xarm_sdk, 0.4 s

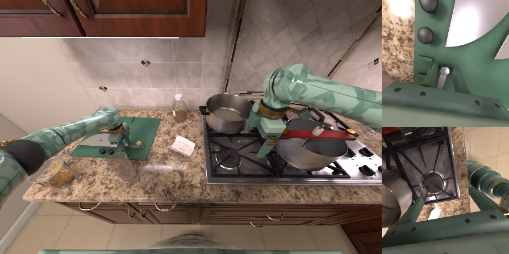R 398 -223 245, 0 0 -100, -100 0 0, 110. L 541 360 25, 0 0 -100, 100 -7 0, 36. Base. Head 0 45. Camera 113 0 593, 71 0 -71, 0 -100 0
right.set_servo_cartesian([397.7, -222.8, 244.6, -179.9, 0.2, -89.9])
right.set_gripper_position(850)
left.set_servo_cartesian([540.6, 359.6, 24.7, -179.9, 0.2, 86.0])
left.set_gripper_position(278)
base.move(0.0, 0.0, 0.0)
head.move(0.1, 44.9)

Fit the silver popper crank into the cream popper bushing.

right.set_servo_cartesian([397.5, -223.0, 244.7, -179.9, 0.2, -89.9])
left.set_servo_cartesian([540.4, 359.6, 22.1, -180.1, 0.1, 86.0])
